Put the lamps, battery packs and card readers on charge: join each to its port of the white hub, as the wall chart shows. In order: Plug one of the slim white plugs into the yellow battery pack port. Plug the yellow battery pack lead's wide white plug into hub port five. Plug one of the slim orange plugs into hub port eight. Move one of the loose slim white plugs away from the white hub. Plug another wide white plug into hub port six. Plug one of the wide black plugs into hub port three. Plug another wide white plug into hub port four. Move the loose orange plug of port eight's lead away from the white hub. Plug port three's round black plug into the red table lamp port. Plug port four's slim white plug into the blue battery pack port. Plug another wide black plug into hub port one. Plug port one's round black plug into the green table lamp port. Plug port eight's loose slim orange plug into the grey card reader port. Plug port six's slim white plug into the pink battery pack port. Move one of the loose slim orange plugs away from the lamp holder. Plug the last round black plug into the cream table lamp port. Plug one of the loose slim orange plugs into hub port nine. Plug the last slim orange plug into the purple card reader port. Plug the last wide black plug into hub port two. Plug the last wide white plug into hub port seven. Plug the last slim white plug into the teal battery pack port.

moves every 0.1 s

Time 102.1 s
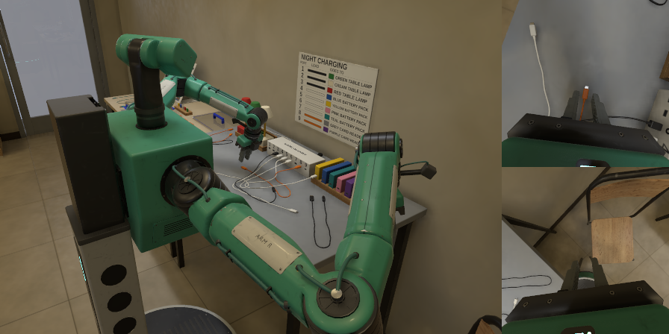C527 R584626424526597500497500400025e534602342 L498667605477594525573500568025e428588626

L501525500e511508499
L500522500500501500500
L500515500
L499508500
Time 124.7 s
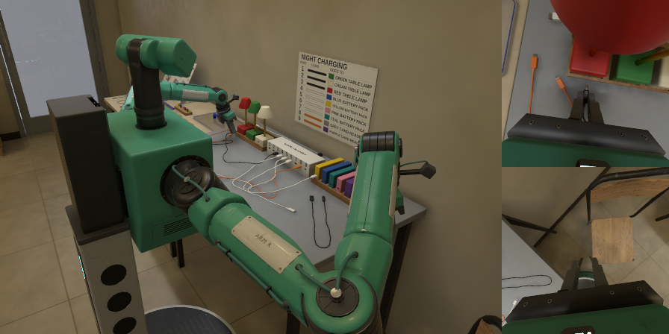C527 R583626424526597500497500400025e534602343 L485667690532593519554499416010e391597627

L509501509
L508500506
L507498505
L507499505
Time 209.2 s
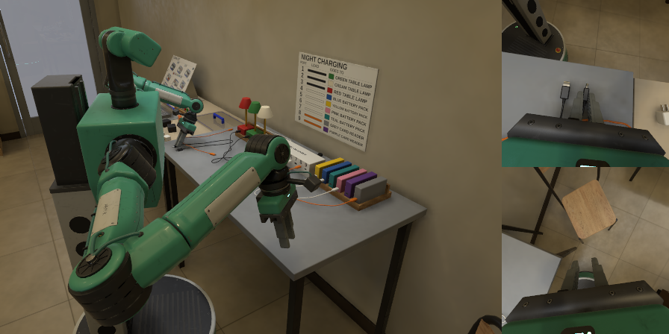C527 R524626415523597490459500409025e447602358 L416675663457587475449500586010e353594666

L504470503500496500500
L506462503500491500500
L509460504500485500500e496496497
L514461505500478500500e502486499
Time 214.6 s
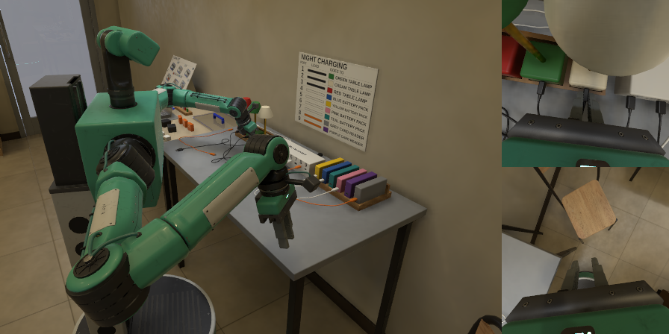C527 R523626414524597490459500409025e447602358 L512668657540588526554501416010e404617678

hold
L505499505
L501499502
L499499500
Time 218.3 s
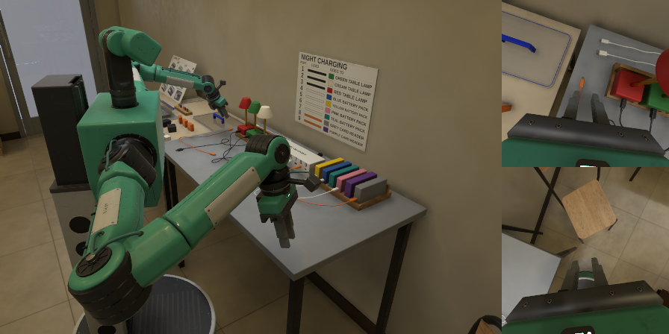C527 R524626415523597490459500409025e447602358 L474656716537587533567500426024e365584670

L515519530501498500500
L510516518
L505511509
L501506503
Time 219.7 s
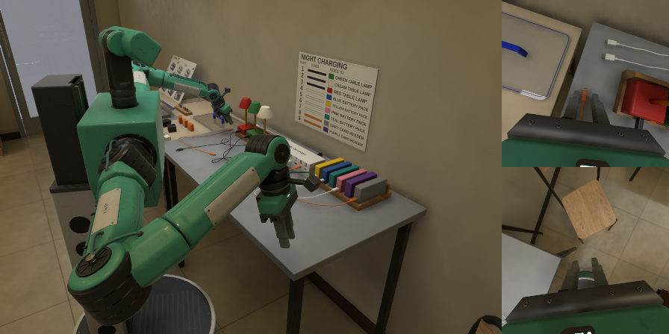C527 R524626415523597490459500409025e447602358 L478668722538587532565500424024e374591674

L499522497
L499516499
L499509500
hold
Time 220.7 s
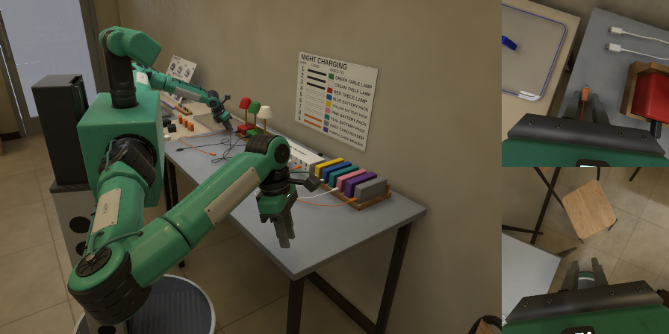C527 R524626415523597490459500409025e447602358 L478676721538587532564500423024e375592675

hold
L500501499
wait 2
L500500501500501500496
L501499502500502500476
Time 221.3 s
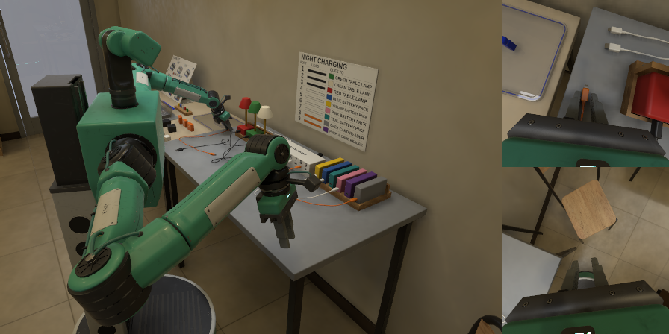C527 R524626415523597490459500409025e447602358 L478676721539587532563500423012e376592675

hold
hold
hold
hold
L499495499
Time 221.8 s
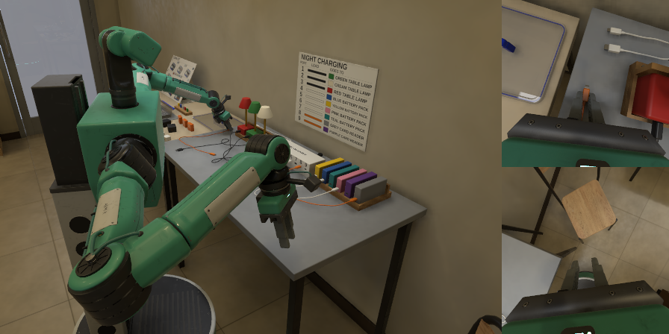C527 R524626415523597490459500409025e447602358 L478676722539587531563500422012e376593675

L497489498500501500500
L495477497500502500500e490494496
L492467495500504499500e484490493
L487456493500505500500e479485490
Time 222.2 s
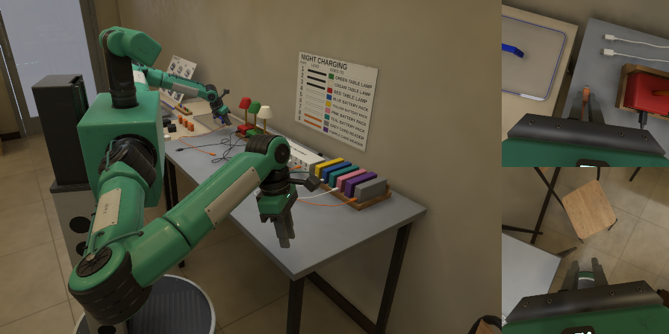C527 R524626415523597490459500409025e447602358 L476666721540586530560500420012e372590673

L483451488500506500500e475482487
L479447483500506500500
L476447479499507500500
L474448477499506500500
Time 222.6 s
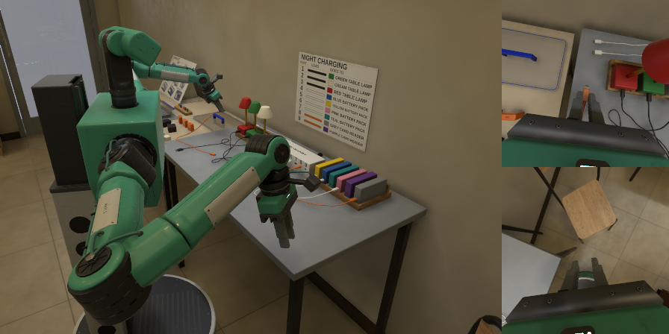C527 R524626415523597490459500409025e447602358 L467645714543587526552500415012e360581667

L473449475499506500500
L473450473500506500500
L474450471500505500500
L476451468500505500500
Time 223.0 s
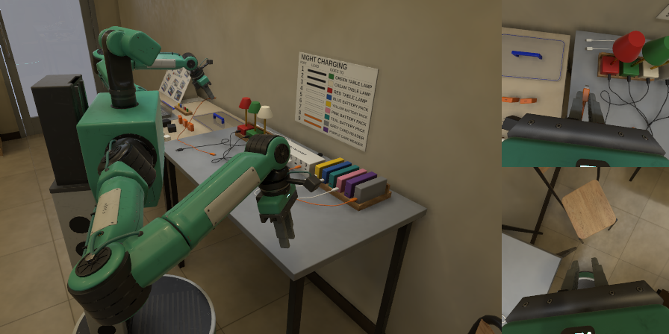C527 R524626415523597490459500409025e447602358 L456624703545586523546500411012e346574657

L478452467499505500500
L479452465499506501500e478497479
L480453465499506500500
L480453464500505500500
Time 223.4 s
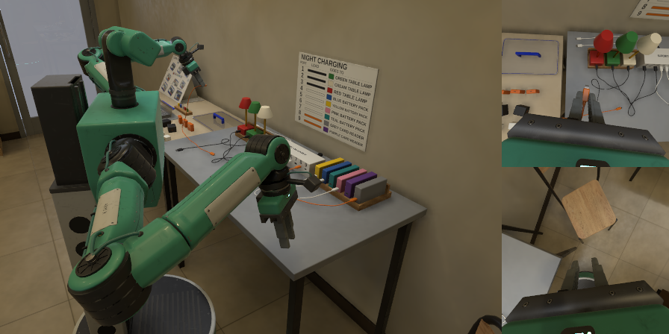C527 R524626415523597490459500409025e447602358 L447605689547586519539500408012e336572647

L479453464500505500500
L481454463500505500500
L485456462499505500500e493509496
L493463460e499508503
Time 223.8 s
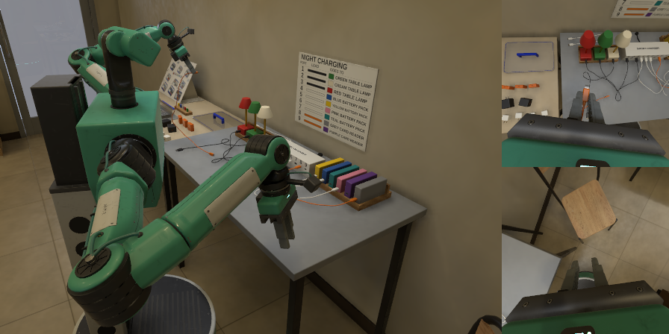C527 R524626414523597490459500409025e447602358 L440586673548586516532500405012e330572641

L503471458e504496502
L514480453e508483500
L523486448500499500500e515486510
L528490447500498500500e523486518
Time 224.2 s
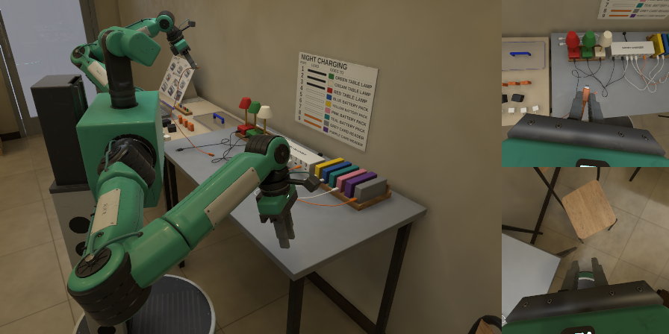C527 R524626414523597490459500409025e447602358 L445578653547587517533501406012e333568642

L530492448499498500500
L530493448499498499500
L530493447499498499500
L531497449500498499500e534462502
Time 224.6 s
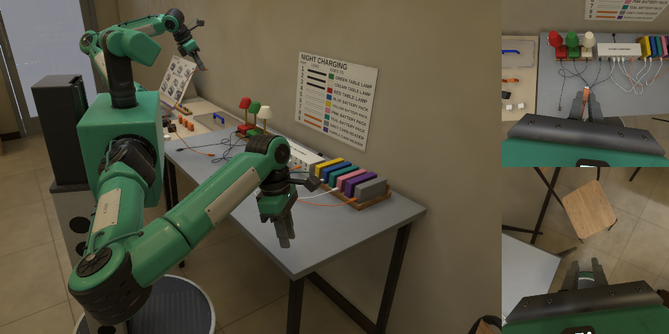C527 R524626415523597490459500409025e447602358 L457575631546587519537501407012e344555644

L533502453499498499500e538463503
L536513459499497499500e544467506
L539521465499497499500e550470508
L541529470499498499500e558475511
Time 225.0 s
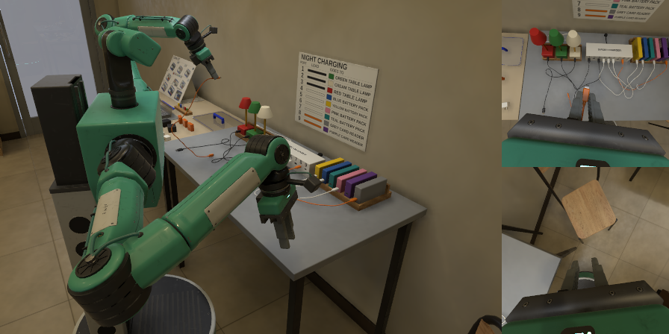C527 R524626415523597490459500409025e447602358 L472581614545587521541501409012e362540645

L542532473499498498500e562478510
L542535474499497498500e569483511
L543536474499497499500e578490512
L544535474499497499500e583498512
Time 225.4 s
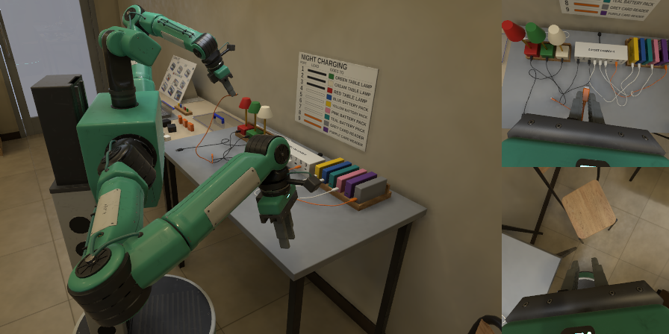C527 R524626414524597490459500409025e447602358 L489596603544587523545501411012e390531647

L544535474499497499500e584505510
L543535474e584513507
L543536473499498498500e585522505
L543536473498497498500e583530502
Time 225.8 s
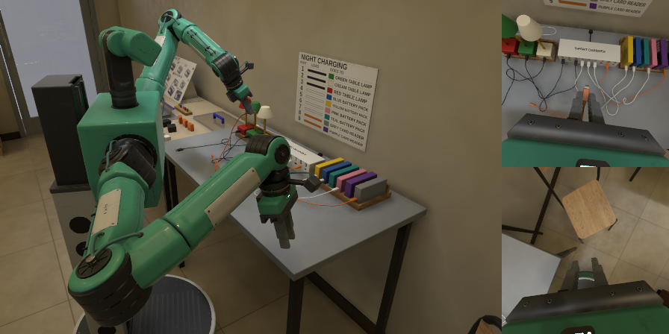C527 R524626414524597490459500409025e447602358 L507610591543587525548501413012e425535648

L543536474498496499500e579535497
L543536476499497499500e569528487
L542538477499497499500e561523480
L539539480e556538488
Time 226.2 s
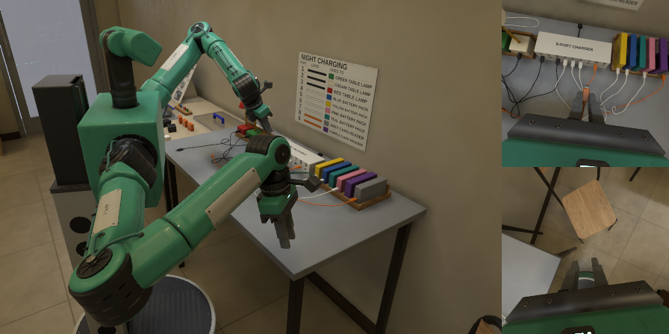C527 R524626414523597490459500409025e447602358 L524626581542587527553501415012e454546642

L537541485e554564502
L534543492499499498500e546576508
L522530499e526552506
L509513501
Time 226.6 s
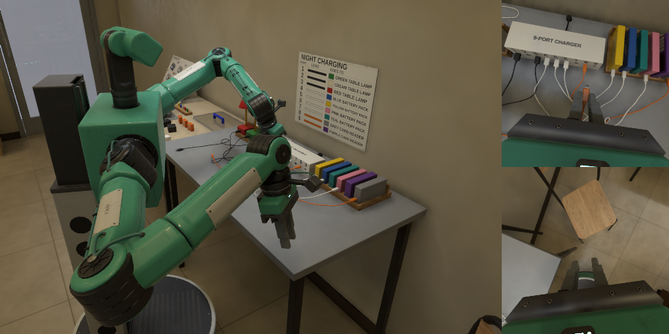C527 R524626415523597490459500409025e447602358 L536640577542587527553500415012e472570643

hold
hold
hold
hold
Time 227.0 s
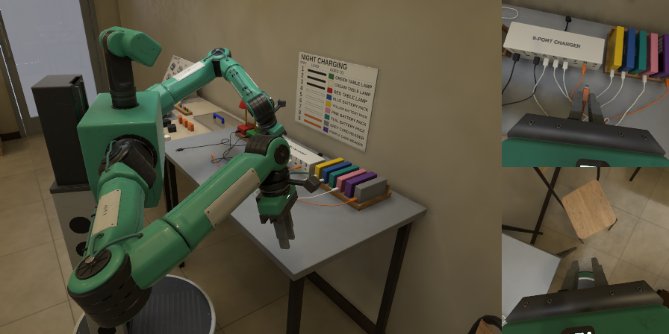C527 R524626414523597490459500409025e447602358 L536640577543586527553500415012e472571643

L499500502
hold
L498499502
L498500502
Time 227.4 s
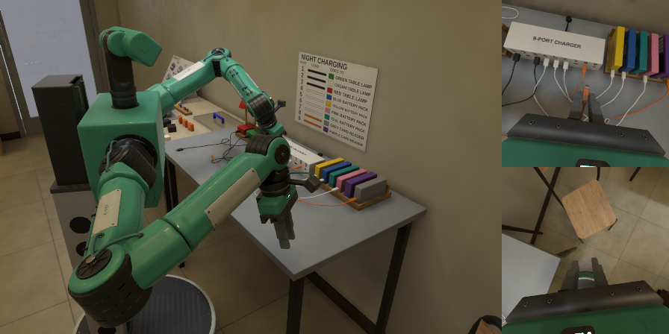C527 R524626414523597490459500409025e447602358 L536640578543586527553500415012e472571643

L498500502
hold
hold
L499499501 B500500499
L499499503 B500500498
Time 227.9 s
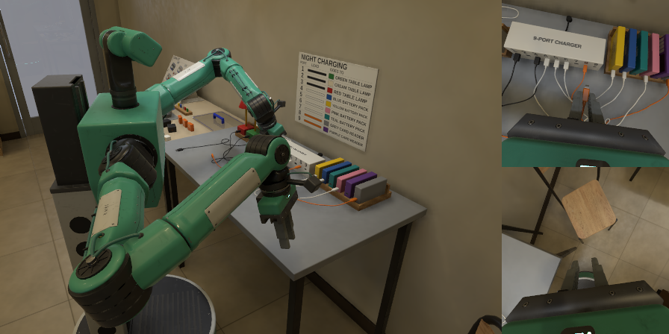C527 R524626414523597490459500409025e447602358 L536640578543586527553500415012e471571643

L498499506499499500500 B499500496
L497499509 B498499493
L496499512500498500500 B497499490
L495499514500497500500 B497498488
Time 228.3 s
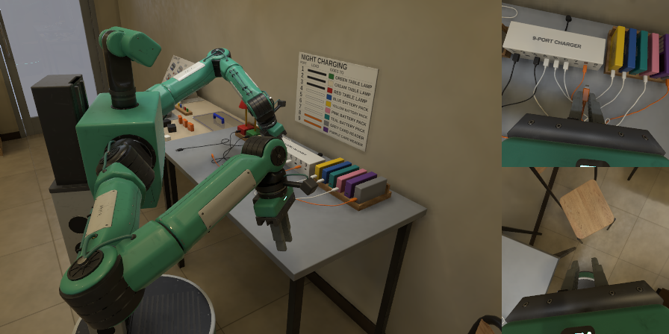C527 R521626412523597489458500409025e443602357 L536640578543587526553499415012e471571644

L495499517500497500500 B497498486
L494499520500497500500e489504512 B496498484
L494499522500496500500e489505512 B495498481
L492499524500495500500e487505514 B495498480
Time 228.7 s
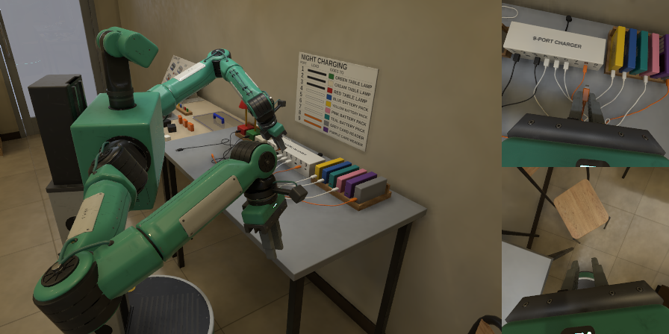C527 R515626405523597488454500411025e434602354 L536640578542587526553499415012e471572644

L492499525501495500500 B495498479
L493500526500495500500 B495498477
L493499527500495500500 B494497476
L492499528500495500500 B494497476
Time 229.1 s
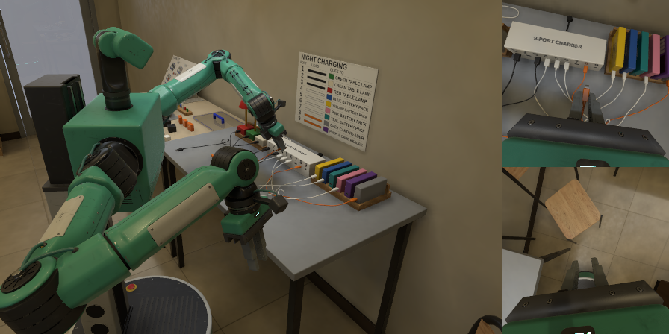C527 R506626396522597487448500415025e422602350 L536640578542587526554499416012e471573645

L491499528500495500500e483507517 B494497476
L491499528500495500500 B494498475
L492500529500495500500 B494497475
L493499528501495500500 B494497476
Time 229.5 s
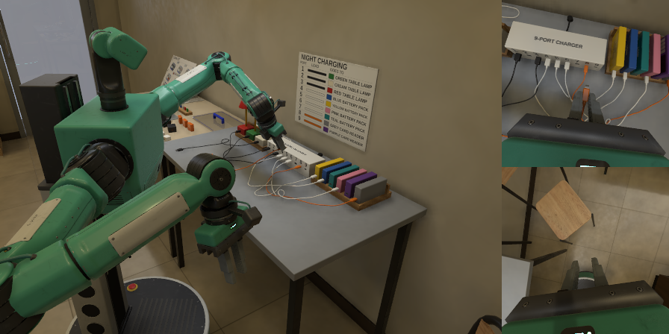C527 R495626387521597485442500419025e408602347 L536640579542587526554499416012e471575645

L493499526501495500500 B494497478
L493499524500496500500 B495498479
L493499523500496500500e485509515 B495498480
L494499522500496500500e486509514 B495498481
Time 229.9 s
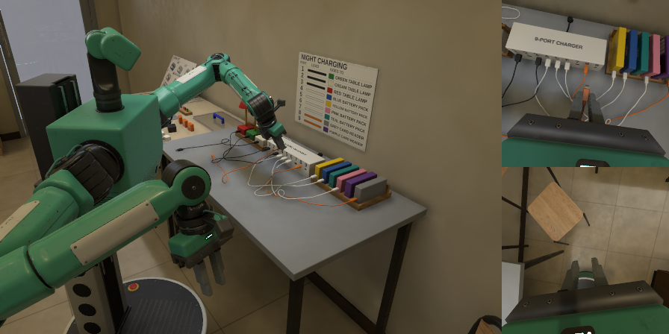C527 R484626380520597484437500422025e395602346 L536640579542587526554500416012e471577645

L494500520500496500500 B496498483
L495499517500497499500 B497498485
L496499514500498500500 B497499487
L497499511500498500500 B497499490
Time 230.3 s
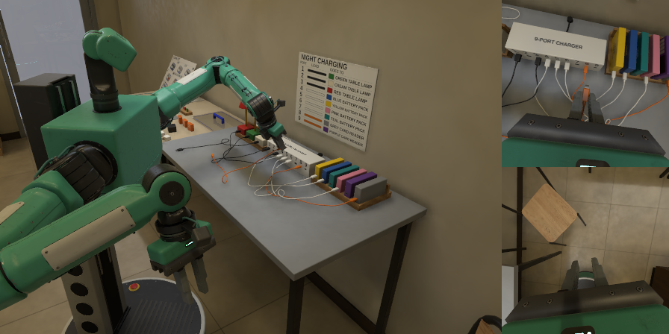C527 R477626375519597483434500425025e387602345 L536640578542587526554499416012e470579646

L497499509 B498499492
L497500506500499500500 B499499495
L498500503
hold
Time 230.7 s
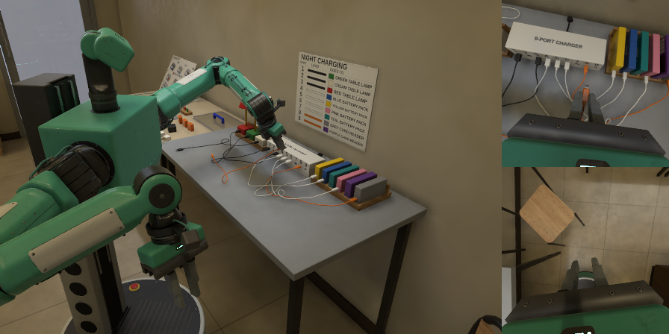C527 R474626373519597483432500426025e383602345 L535640578542587526554500416012e470580645

hold
hold
L502504500e503495496
L507511499e506490493
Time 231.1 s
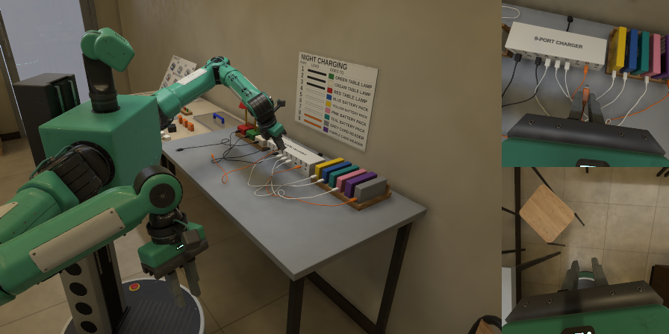C527 R474626373519597483432500426025e383602345 L536641579542587526554500416012e470579645

L514520497e512487487
L519527496e517484481
L524534497e521482476
L525536499e523481471
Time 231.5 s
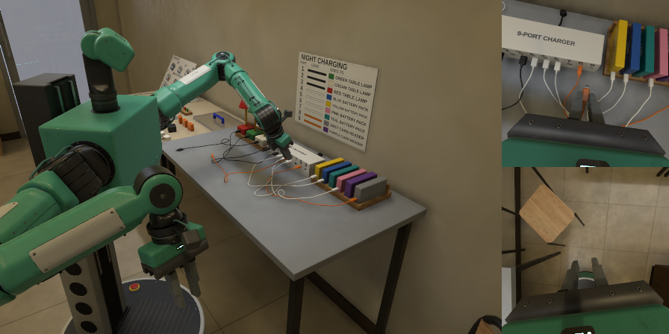C527 R474626373519597483432500426025e383602345 L544652577542587527554500416012e476573638

L522533501e520486475
L518527503e516498483
L512519504
L507513504
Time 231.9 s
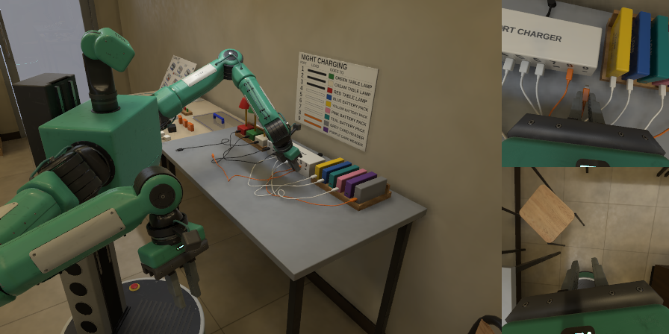C527 R474626373519597483432500426025e383602345 L552664578542587527554500416012e483571630

L503506502
L501502501
L500499501
hold
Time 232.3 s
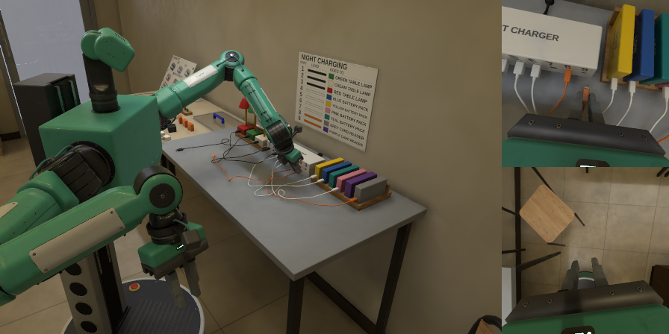C527 R474626373519597483432500426025e383602345 L553666578542587527554500416012e484572629

hold
hold
L499499500
L499498499
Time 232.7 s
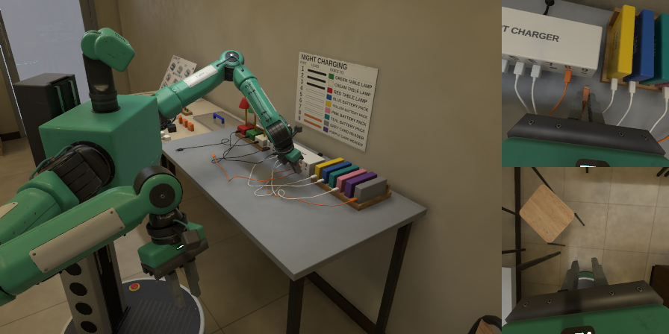C527 R474626373519597483432500426025e383602345 L553666578542587527554499416012e484571629

hold
hold
hold
hold
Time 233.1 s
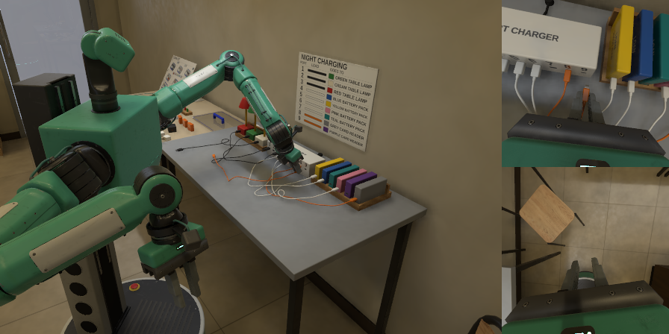C527 R474626373519597483432500426025e383602345 L553665578542587527554499416012e484571629

hold
hold
L501501504
L503503509
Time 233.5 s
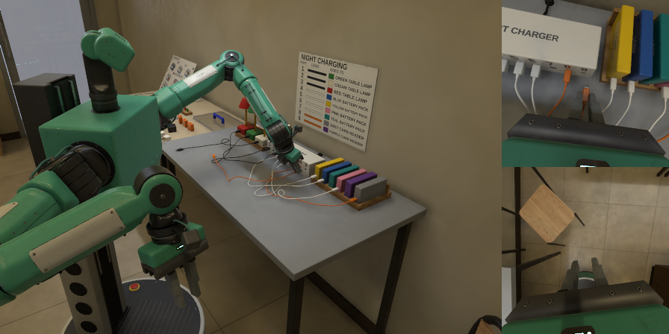C527 R474626373519597483432500426025e383602345 L553666578542587527554499416012e484571629

L505504512
L506503513499500499500e498498501
L507502511e500494497
L506500508e502493494
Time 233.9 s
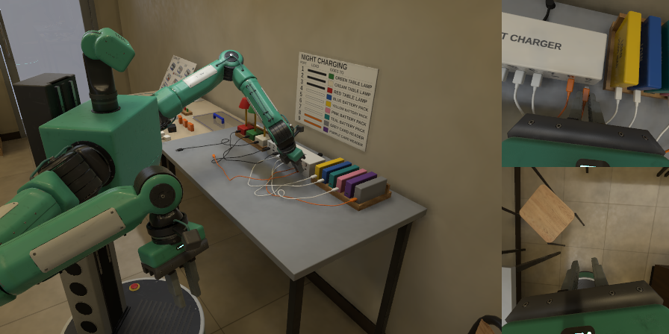C527 R474626373519597483432500426025e383602345 L556667583543586526554498416012e483571630

L506499505
L507499505
L508499507
L510499508
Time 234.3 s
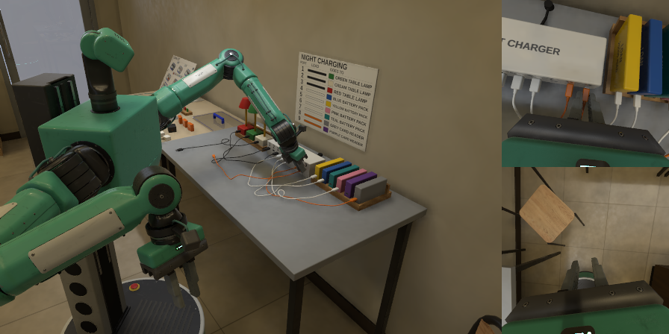C527 R474626373519597483432500426025e383602345 L558667584542587525554499416012e483570629

L510499508
L508499506
hold
hold
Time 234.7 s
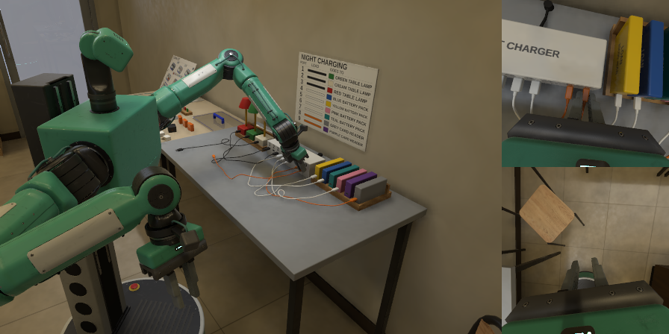C527 R474626373519597483432500426025e384602345 L559667585541588525554499416012e483570629

hold
L504499504
L501499502
L499499500
L498499500
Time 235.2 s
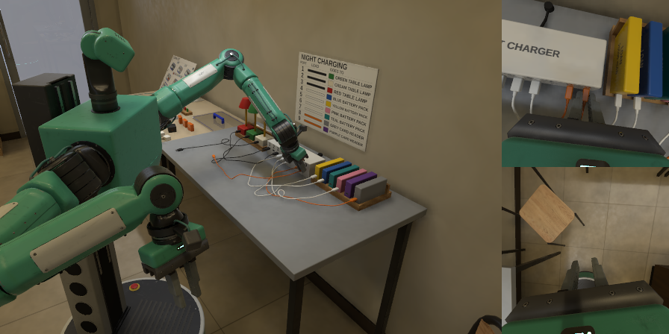C527 R474626373519597483432500426025e384602345 L559667585542587526554499416012e483570629

L498499500
hold
hold
hold
L498498500500500500510
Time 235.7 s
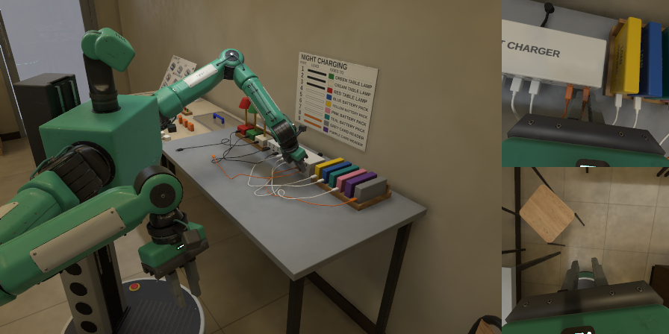C527 R474626373519597483432500426025e383602345 L559667585543586526554498416012e483570629

L498498499500500500507
hold
hold
L499498501
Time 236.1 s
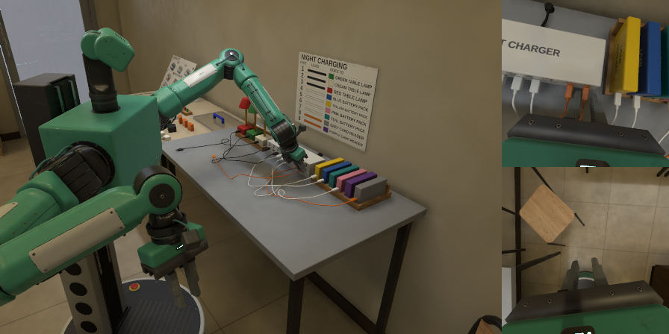C527 R474626373519597483432500426025e383602345 L558667584543586526554498416019e483570629

L498494501
L494488501500499500500
L488482501500497501500
L478480505499494501500
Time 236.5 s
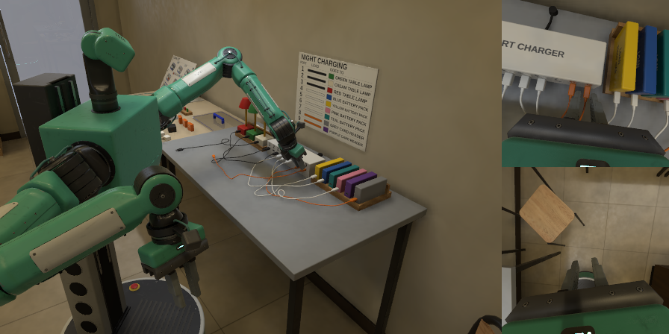C527 R474626373519597483432500426025e383602345 L556663584542587527555499417019e481568630

L466482512499490502500
L455488521498485502500
L447495528498481503500
L442500532497479503503e465512532
